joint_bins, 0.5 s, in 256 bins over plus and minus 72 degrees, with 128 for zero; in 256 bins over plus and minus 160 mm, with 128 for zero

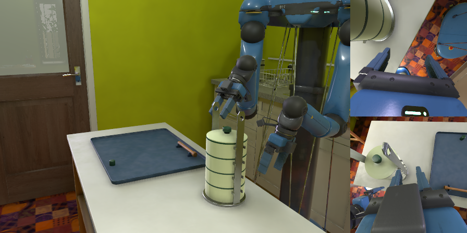R joints -26 14 128 -22 -101 20, 552 -80 258, 70 -7 -71, -10 -99 0, 40. L joints -9 8 110 11 -107 96, 497 107 85, 16 -21 -96, -98 10 -18, 94. Torso joints 670. Base. Camera 1426 502 533, -72 -65 -27, -67 74 0

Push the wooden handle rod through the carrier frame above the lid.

159 122 130 146 136 112 91 113 126 127 138 142 59 188 128 128 128 128
